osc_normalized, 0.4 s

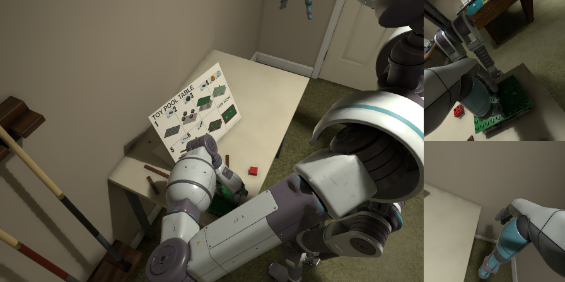R 604 -572 1112, 0 0 -100, 100 0 0, 119, tips 21 -14 152, 30 130 154, 6 130 155. L 355 234 798, 2 -1 -100, 96 27 2, 34, tips 21 -31 153, 30 -83 154, 5 -88 154. Camera 47 690 1866, 39 -46 -80, -77 -64 0

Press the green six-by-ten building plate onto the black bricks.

[0.000, 0.000, 0.000, 0.000, 0.000, 0.000, -1.00, 0.000, 0.000, 0.000, 0.000, 0.000, 0.000, 0.000, 0.000, 0.000, 0.001, -0.002, -0.032, 0.000, 0.000, 0.007, 0.68, 0.004, -0.022, -0.007, -0.005, 0.014, -0.003, 0.000, 0.000, 0.000]
